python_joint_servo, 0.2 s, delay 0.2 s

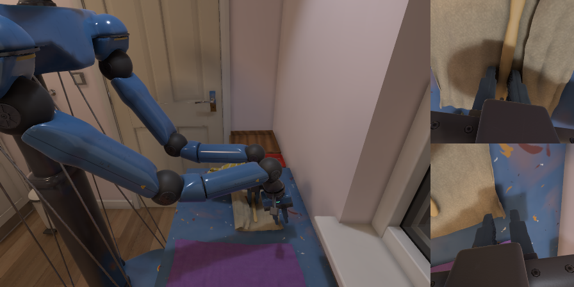R joints -19 36 57 -5 -81 -70, 665 -30 868, 24 0 -97, 97 0 24, 22. L joints -13 26 70 0 -96 -77, 580 103 836, 0 0 -100, -100 0 0, 20. Torso joints 708. Base. Camera 494 -612 1504, -7 87 -48, 100 6 -5
right.servo_j([-0.336, 0.632, 1.002, -0.081, -1.406, -1.230])
right.gripper.move(0.022)
left.servo_j([-0.223, 0.454, 1.223, -0.002, -1.675, -1.349])
left.gripper.move(0.020)
torso.move(0.708)
base.move(0.000, 0.000, 0.000)

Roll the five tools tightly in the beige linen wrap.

right.servo_j([-0.336, 0.632, 1.004, -0.081, -1.407, -1.230])
left.servo_j([-0.226, 0.456, 1.270, -0.002, -1.723, -1.345])
left.gripper.move(0.023)
